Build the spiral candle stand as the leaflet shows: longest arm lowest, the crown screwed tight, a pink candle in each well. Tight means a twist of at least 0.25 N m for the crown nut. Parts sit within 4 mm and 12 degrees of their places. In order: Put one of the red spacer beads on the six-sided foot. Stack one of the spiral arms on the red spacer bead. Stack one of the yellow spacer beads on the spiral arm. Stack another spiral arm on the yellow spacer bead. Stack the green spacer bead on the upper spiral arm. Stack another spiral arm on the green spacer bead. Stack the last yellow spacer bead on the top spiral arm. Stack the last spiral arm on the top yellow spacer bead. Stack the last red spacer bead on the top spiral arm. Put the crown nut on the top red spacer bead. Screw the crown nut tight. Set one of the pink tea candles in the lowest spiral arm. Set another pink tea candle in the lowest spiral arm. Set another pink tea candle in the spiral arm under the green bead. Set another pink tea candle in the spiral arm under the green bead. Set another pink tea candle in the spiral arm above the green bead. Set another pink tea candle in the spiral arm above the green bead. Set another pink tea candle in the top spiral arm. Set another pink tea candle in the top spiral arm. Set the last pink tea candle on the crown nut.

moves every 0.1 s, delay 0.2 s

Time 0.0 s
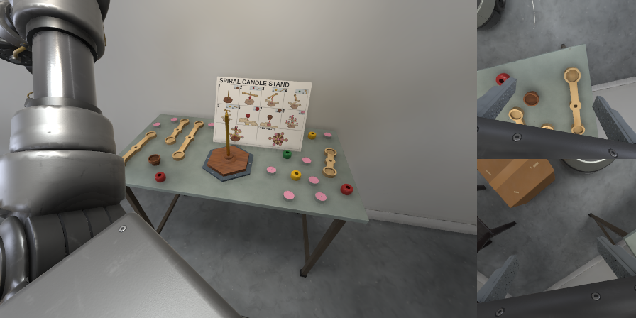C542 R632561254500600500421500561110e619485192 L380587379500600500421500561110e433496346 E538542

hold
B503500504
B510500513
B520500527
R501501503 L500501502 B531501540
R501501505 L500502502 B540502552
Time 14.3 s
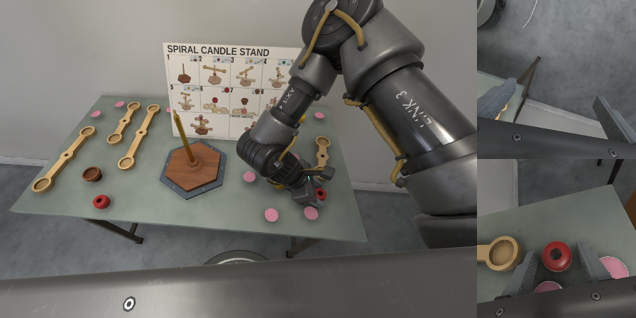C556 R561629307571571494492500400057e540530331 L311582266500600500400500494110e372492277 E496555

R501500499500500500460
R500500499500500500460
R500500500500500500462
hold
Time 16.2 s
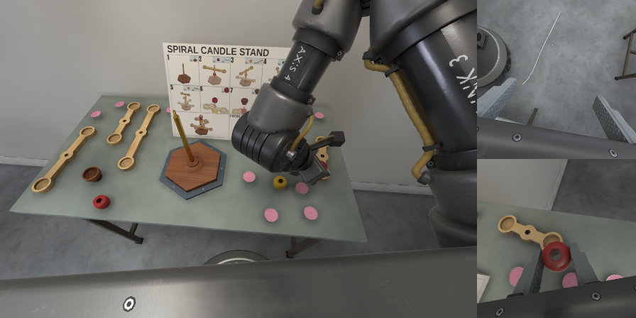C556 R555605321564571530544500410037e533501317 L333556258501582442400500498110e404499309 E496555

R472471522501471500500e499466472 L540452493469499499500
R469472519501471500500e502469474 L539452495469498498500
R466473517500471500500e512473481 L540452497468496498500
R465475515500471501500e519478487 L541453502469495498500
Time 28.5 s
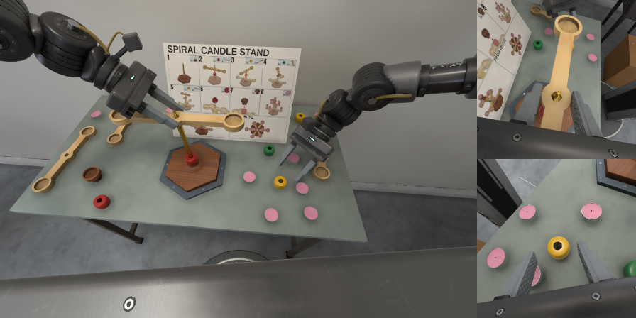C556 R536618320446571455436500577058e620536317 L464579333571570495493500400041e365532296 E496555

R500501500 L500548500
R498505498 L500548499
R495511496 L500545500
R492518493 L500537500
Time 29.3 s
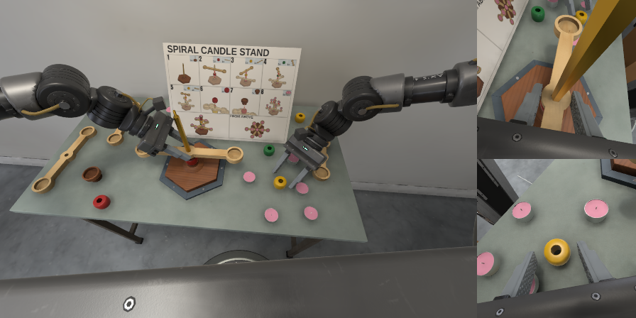C556 R532627316446571455436500576058e617542320 L464611332571570495493500400041e365550299 E496555

R499503499500500500500 Le500503500
hold
R500499500500500500460 L500500500500500501517
R500500500500500500460
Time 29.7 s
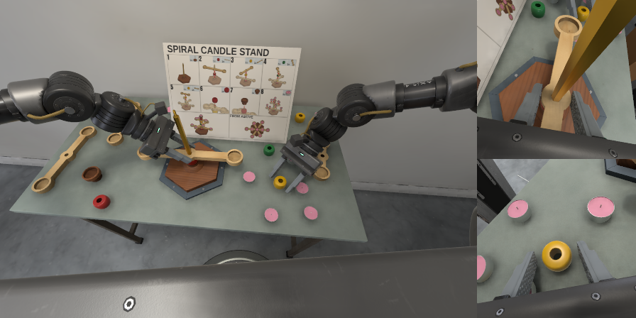C556 R531629316446571454435500576058e616543320 L464613333571570495493500400041e365550299 E496555

R500500500500500500460
R500500500500500500460
R500500500500500500460 L500500499
hold
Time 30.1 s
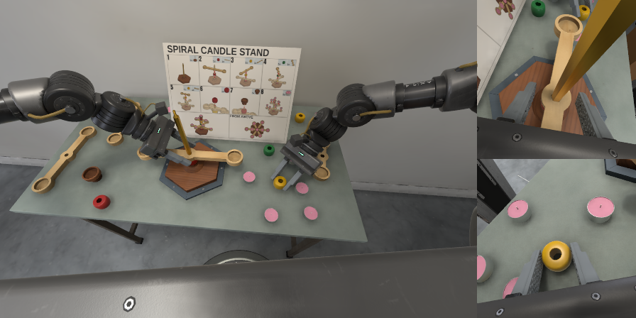C556 R531629316446571454435500576038e616543320 L464613333570571495493500400058e366550299 E496555

hold
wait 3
R500493500 L496495501
R499486500 L490490501
R495475501500503500500 L479484501500497500500
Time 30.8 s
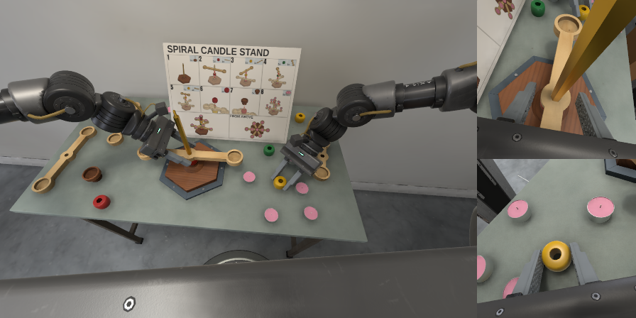C556 R531628316446571454435500576038e616543320 L464612332570571495493500400058e365550299 E496555

R490466502500506500500 L468483502500493501500
R484458505500509500500 L457483503500488502500
R478454507500512500500e503478494 L449487503500485502500
R473453509500514500500e500477496 L444491503500484502500
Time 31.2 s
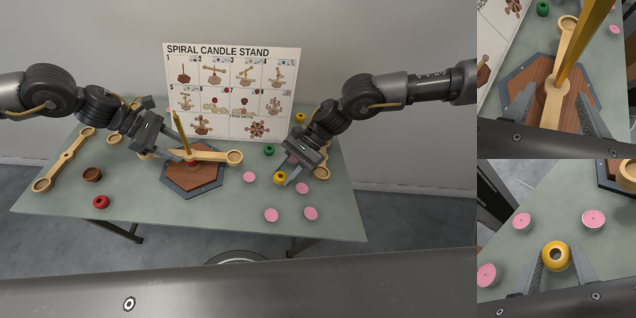C556 R528617317444571458440500580038e619537318 L454607333570571499499500400058e358546290 E496555

R469454509500515500500e497478498 L443495503499484503500
R467455510500515500500 L442497504499484503500
R465457510500515501500 L442500504499484503500
R464458511500515501500 L443501503499484503500
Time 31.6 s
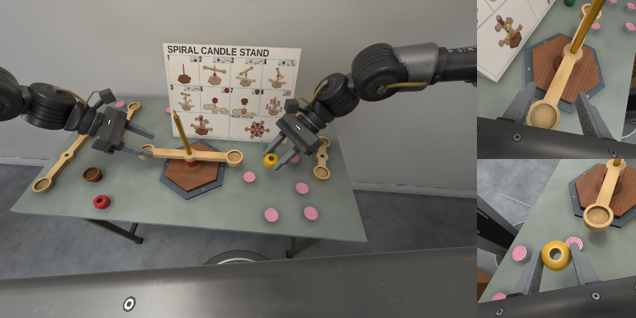C556 R515596321436571472460500591038e617528317 L428603335565574517525500403058e347545272 E496555

R463460511500515501500 L443503503499484503500
R462460512500515500500 L442504503499484503500
R460462512500515500500e470470505 L441506503499484502500
R459464512500515500500 L442507503499484502500
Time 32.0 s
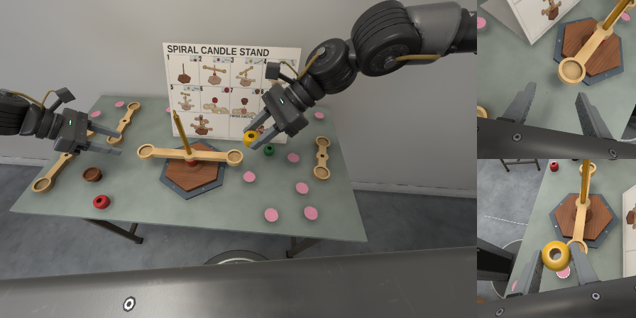C556 R502581325431571484477500597038e609519319 L408604336558576528544500410058e342546257 E496555

R458467511500514501500 L442508503499483502500
R462474509500513501500 L443508503498483503500
R466482508500511500500 L443509503498484503500
R474490506501508500500 L443512504498484502500
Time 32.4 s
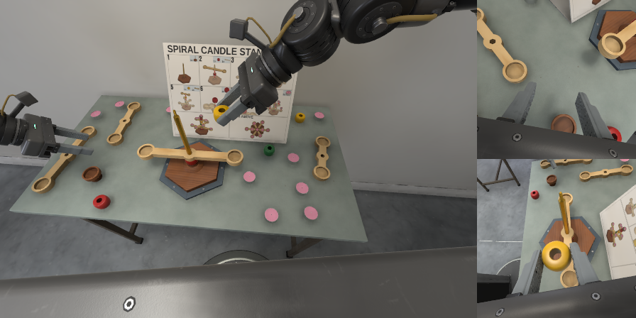C556 R485567330429571498497500600038e595508321 L384607337548578539563500423058e341548248 E496555

R482496504501505500500 L445514504498484502500
R492500501 L452516505498485502500
L462516505499488502500
L476516506499491502500
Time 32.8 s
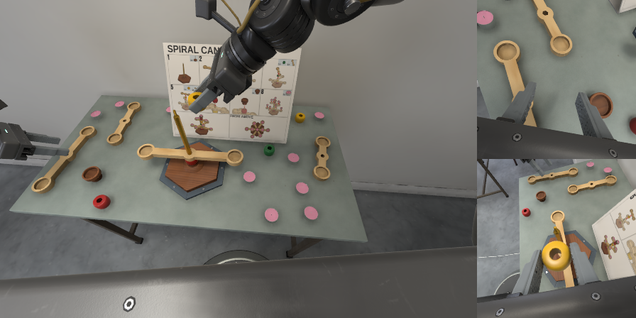C556 R475563332430571506508500600038e586505322 L361612339537581547579499439058e340549245 E496555

L488513505499494501500
R500500500 L496508503
hold
hold
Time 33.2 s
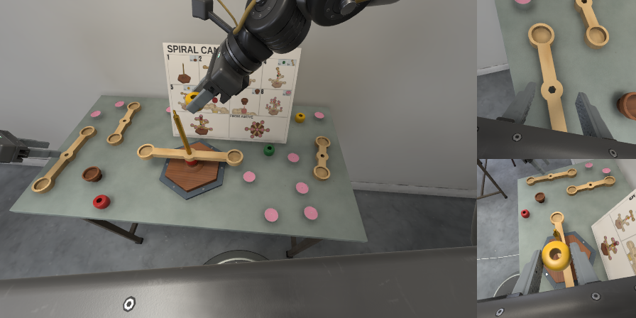C556 R475564332430571506508500600038e586505322 L351618341530582549586500448058e340550246 E496555

hold
hold
hold
R494500501
R487501501
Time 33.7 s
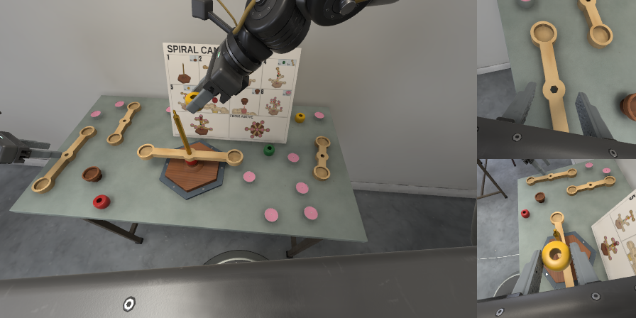C556 R475564332430571506508500600038e586505322 L351618341530582549586500448058e340550246 E496555

R477502502
R471504502e471499505
R473507502e473501505
R481511502500501501500e480505505
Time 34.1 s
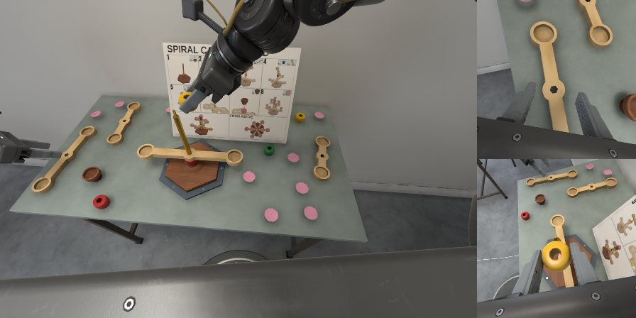C556 R468564332430571505508500600038e577505324 L351618341530582549586500448058e340550246 E496555

R490514501
R497515500
R501516500
R501517499
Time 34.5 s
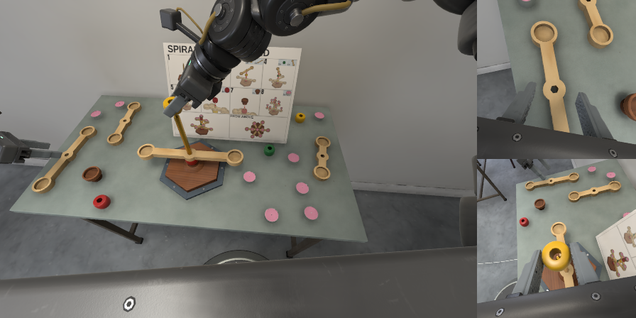C556 R461569333430571506508500600038e572508326 L351618341530582549586500448058e340550246 E496555

R500522500
R500529500
R500538500
R500545500 L500501501
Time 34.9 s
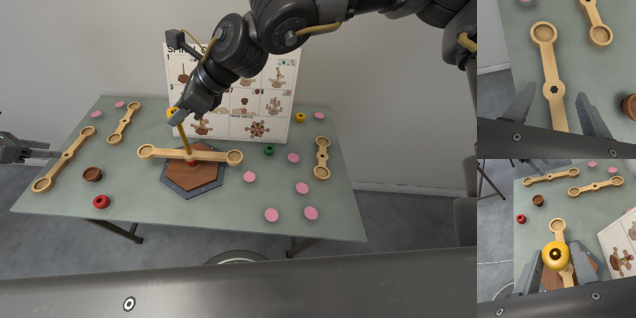C556 R461578333430571506508500600038e571514329 L351618341530582549586500448058e340550246 E496555

R501549500e495534511 L501505502e500497502
R501547500e496532509 L503511504
R500539500 L504518507
R500530499 L505524508
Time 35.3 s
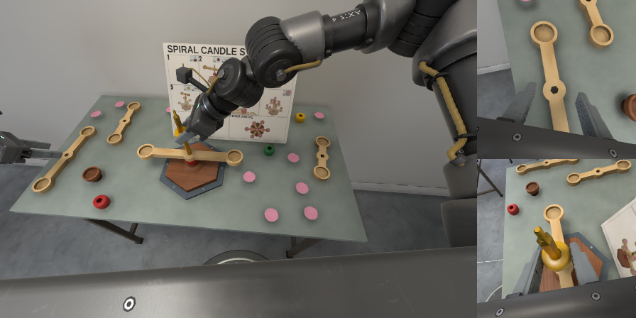C556 R461596333430571506508500600038e569527333 L352620341530582549586500448058e340549247 E496555

R500520500 L504520508500499500500
R500513500 L503515505
R501507500 L502508502
hold
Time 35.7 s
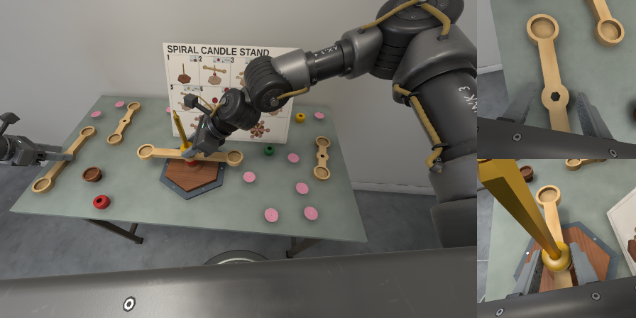C556 R461607333429571506508500600038e568535335 L353628345530582549586500449058e341551251 E496555

hold
R501502500500500499520 L500500500500500500460
L500500500500500500460
L500500500500500500460
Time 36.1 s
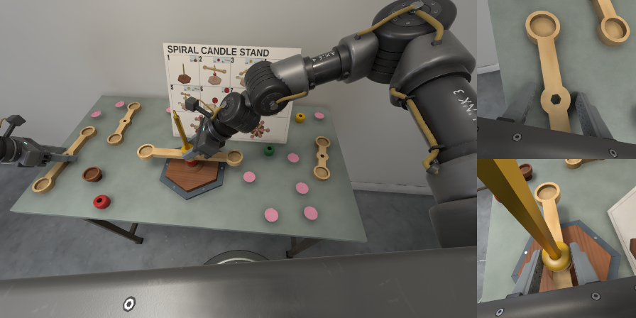C556 R461608333429570506508500600038e568536335 L354629345530582549586500449058e341552252 E496555

L500500500500500500460
L500499500500500500490
L500499500500500500490
L500500500500500500490
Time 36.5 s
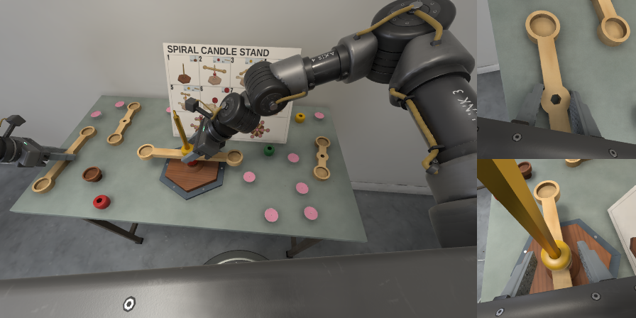C556 R461609333430571506508500600058e568536335 L354629345530582549586500449038e341552252 E496555

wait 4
R500492500 L502493500
R500483500 L503485500
R501470500 L509473500500502501500
R502459499e506468493 L516465499500503500500
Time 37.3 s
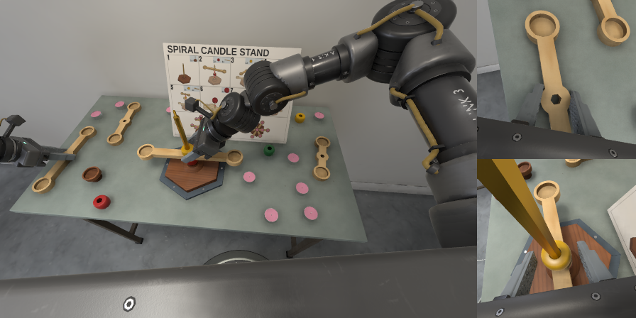C556 R461607333430571506508500600058e569533335 L354628345530582549586500449038e341551251 E496555

R503448500e507459489 L527459499500505500500
R504442499e509456486 L536458498500506500500
R506441499e511458484 L542459498500507500500
R508441500e513462483 L544461498500507500500
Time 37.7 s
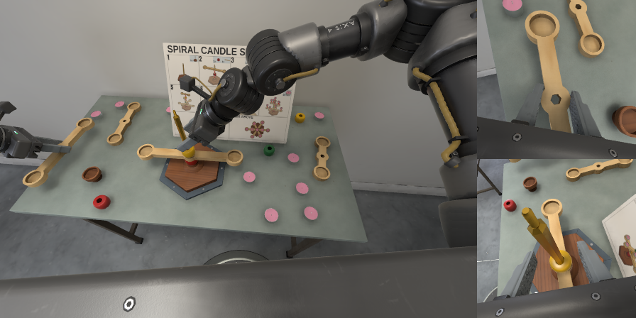C556 R462589333430571506508500600058e571518331 L362613345532582548583500445038e341548250 E496555

R510441500e515464482 L546464498500507500500
R512441500e517466480 L548466498500506499500
R516444500500502500500e518468478 L548467497500506499500
R521445500500504499500 L549468497499507500500
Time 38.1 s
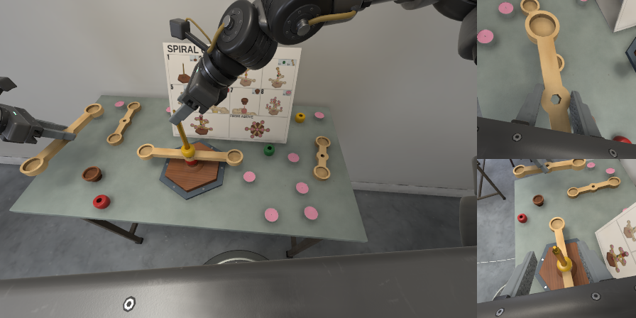C556 R466565333430571506508500600058e577503323 L380598344535582545578501438038e342544253 E496555

R528449501500507499500 L550469497499507500500e507482522
R536458501499510499500 L550470497500507500500e509481523
R546478502499513499500 L550471497500507500500e510481524
R552500503500515498500 L551472497500507499500e512482526
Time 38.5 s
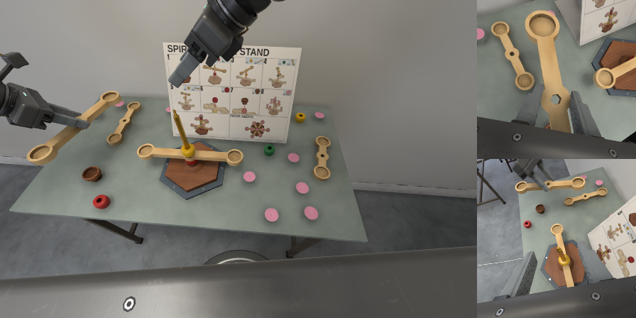C556 R475543333431571511516500599058e588492313 L400585343539582541572500431038e345537262 E496555

R550523505500518498500 L552473497500506499500e515479527
R544538506499520498500 L552475496500506500500
R538548506498523497500 L552475496500507500500
R534551506498526497500 L551477496500507500500
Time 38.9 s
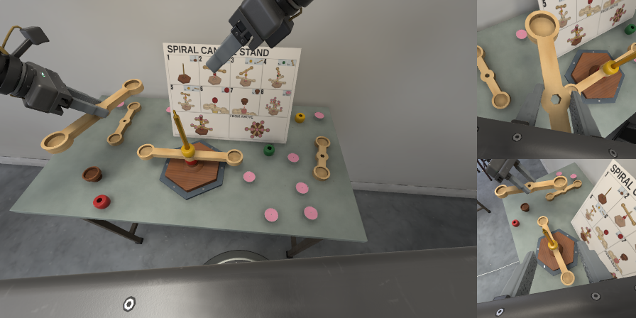C556 R495545335437573526538500593058e602492307 L420574341543582538566500425038e350529273 E496555

R530553506498528497500e485498508 L547481495500506499500
R527554506498528497500e472496512 L542486495500505499500
R525556506498528497500e460498517 L531492496500504499500
R524557507498528497500e451503521 L521497497500503500500
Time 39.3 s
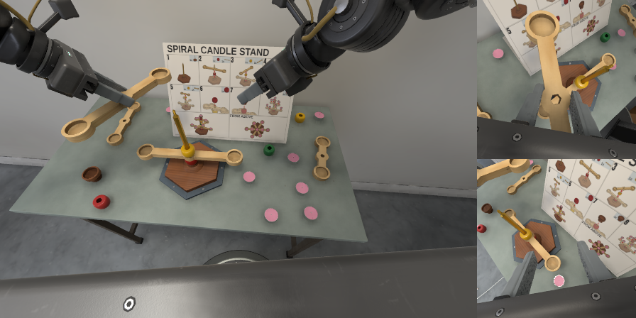C556 R509566337452576545569501572058e598493310 L441565339546582534559500419038e359521284 E496555

R522557508497529498500e442508523 L510499498
R520556507497529498500e436514524
R518556508497528498500e434521523
R516555509498527499500
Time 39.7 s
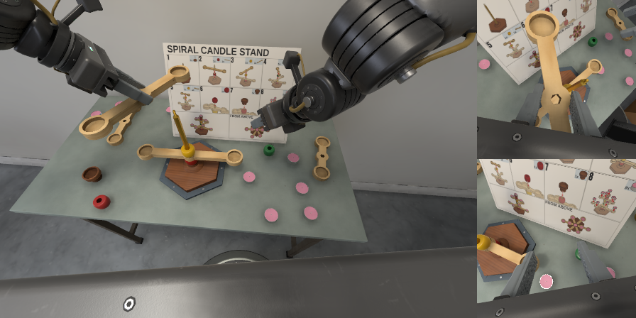C556 R519590340475579556592501539058e577497320 L448564338547582532556500417038e362519287 E496555

R514549509498525499500
R511541508498521499500
R506529507498515499500
R503520505499510500500
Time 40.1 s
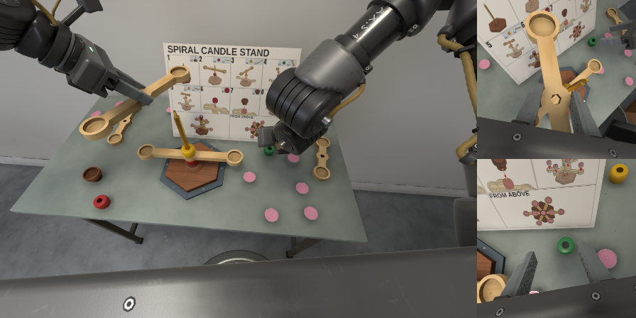C556 R525611344497581558600500504058e557509327 L448564338547582532556500417038e362519287 E496555

R501510503
hold
hold
hold
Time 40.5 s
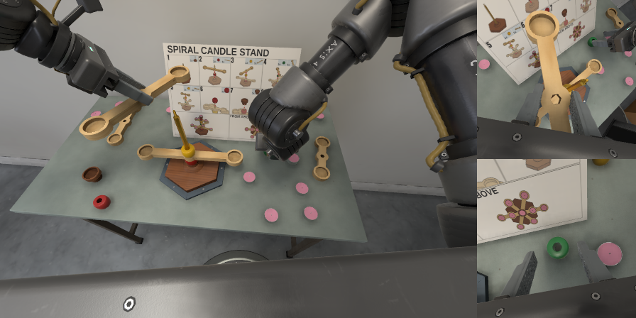C556 R526618346504582557600500492058e554514329 L448564338547582532556500417038e362519287 E496555

L506500498
L513501496
L522502494
L529502493
L532503492
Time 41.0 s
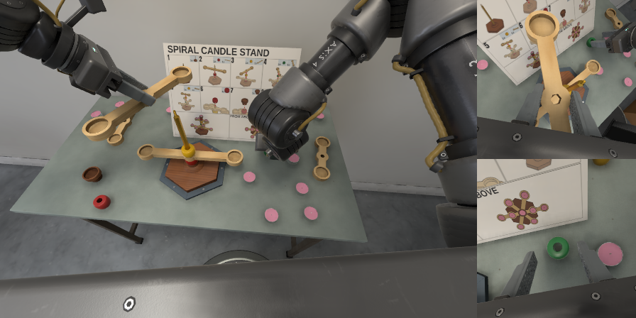C556 R526618346504582557600500492058e554514329 L452565337547582532556500417038e365518290 E496555

L530506492
L519510494e512497511
L508514497
L501516499
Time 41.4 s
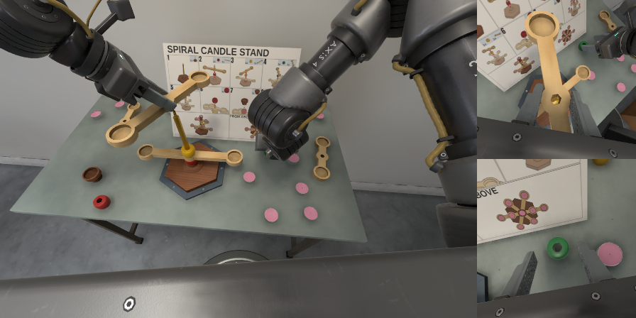C556 R526618346504582557600500492058e553514329 L464567334547582532556500417038e372516297 E496555

L499516500
L500517500
L500521500
L500529499
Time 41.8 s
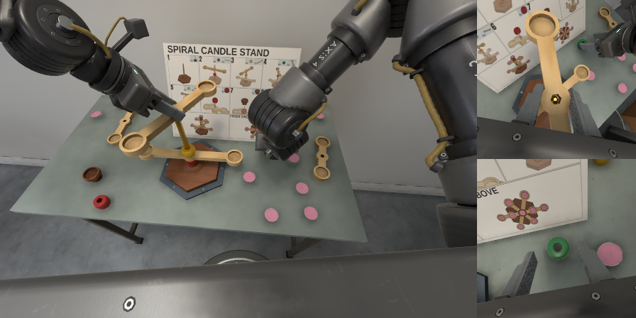C556 R526618346504582557600500492058e554514329 L465573334547582532556500417038e372519299 E496555

R501501500 L500537500
R501505502 L500542500
R501511505 L500543500e499528507
R501518508 L501537499
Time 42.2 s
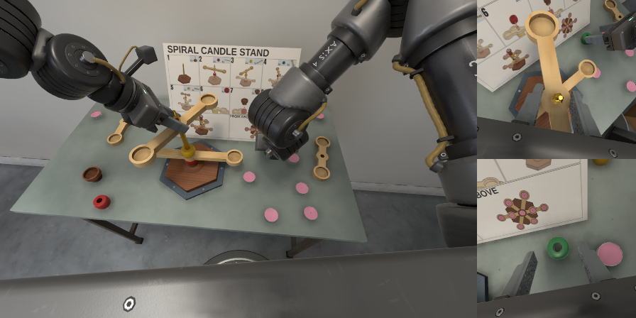C556 R526618346504582557600500492058e554515329 L465586334547582532556500417038e372529302 E496555

R501523509 L500529499
R501521509 L500520500
R501515507e502513504 L500514500
R501508503500500500500
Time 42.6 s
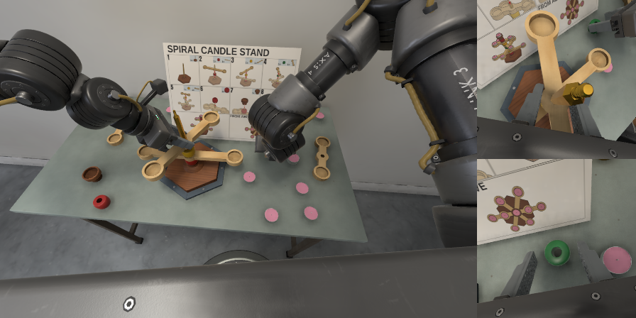C556 R527626349505582557600500492058e556523332 L465600334547582532556500417038e372538304 E496555

L500502499
hold
R499500500500500500460 L501501500500500500520
R499500500500500500460
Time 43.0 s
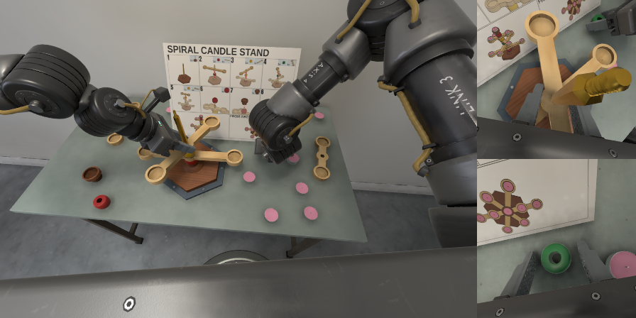C556 R527629350505582557600500492058e556524333 L465602334548582533556500417038e371539304 E496555

R500499500500500500460
R501499500500500500460 L500500500
R500500500500500500460
R500500500
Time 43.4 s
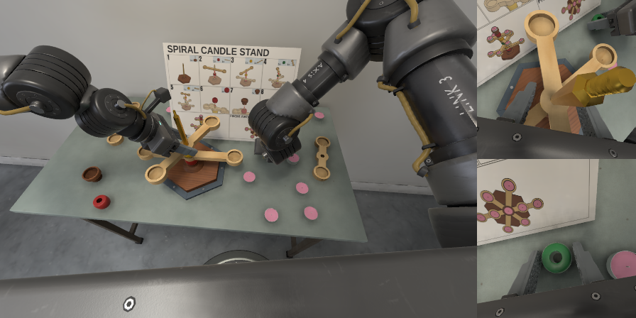C556 R527629350505582557600500492039e556524332 L465603334548582532556500417058e371539304 E496555

hold
hold
R499493499 L497495498
R498484499500499500500 L492489496500499500500
R494472498500494500500 L483483493500497500500
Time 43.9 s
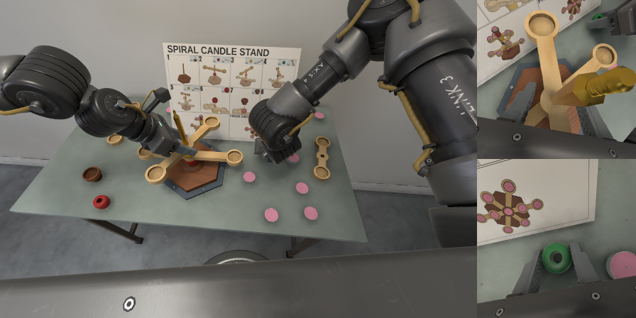C556 R527629350505582557600500492038e556524332 L465603334548582532556500417058e371539303 E496555

R490463498500488500500 L472480492500494500500
R483454496500481500500 L460485494500490500500
R476449495500475500500e535462483 L450492500500487500500e468496460
R470447493500472500500e537465482 L445500508500485500500
